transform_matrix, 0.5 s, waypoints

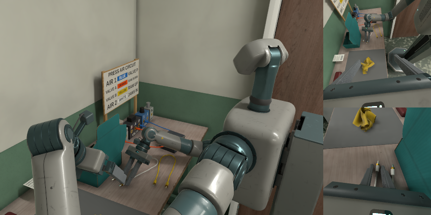R 585 25 817, 8 66 -75, 99 -12 0, 28. L 366 387 1186, 16 -62 -76, -97 -26 0, 128. Base. Camera -88 813 1649, 48 -78 -39, -84 -54 5
right matrix: 0.090 0.993 0.076 0.585 0.745 -0.118 0.656 0.025 0.661 -0.003 -0.751 0.817; gripper: 0.028
left matrix: 0.197 -0.966 0.164 0.366 -0.739 -0.257 -0.623 0.387 0.644 0.002 -0.765 1.186; gripper: 0.128
base: 0.000 0.000 0.000

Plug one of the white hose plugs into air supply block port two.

right matrix: 0.090 0.993 0.075 0.585 0.740 -0.118 0.662 0.024 0.666 -0.004 -0.746 0.828; gripper: 0.000
